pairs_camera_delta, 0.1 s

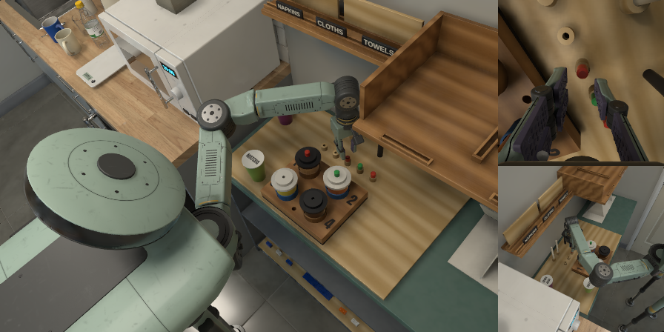R 310 -53 1256, 20 57 79, 94 -35 1, 30. Base. Camera 1128, -21 -57 -79

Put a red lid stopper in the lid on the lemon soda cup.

position x=+3 y=+3 z=+7 rotation rx=+0.2 ry=+0.0 rz=-0.4
